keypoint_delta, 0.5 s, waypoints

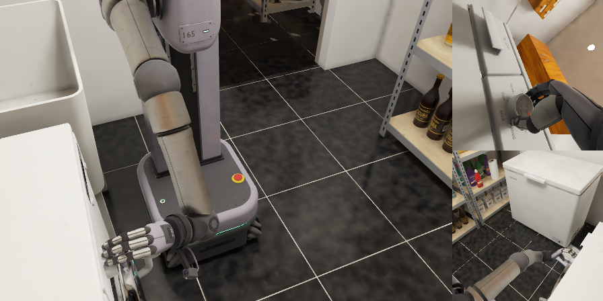R -191 587 358, -92 2 -39, 18 -86 -48, 42, tips 13 12 105, 17 67 105, 2 65 105, -10 60 102. Camera 1366, 0 69 73, 100 0 0

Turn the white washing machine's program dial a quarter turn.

R514500505498511507504487493t500490499i500510500m500510500r500511500
